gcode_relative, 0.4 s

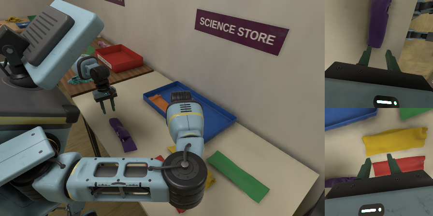R 543 -271 127, 9 -1 -100, -6 -100 1, 45. L 418 143 91, -3 -18 -98, -99 15 0, 40. Base. Camera 118 -617 714, 53 58 -62, 75 -66 2

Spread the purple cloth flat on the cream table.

M100 (base) -1.6 20.9 0.1
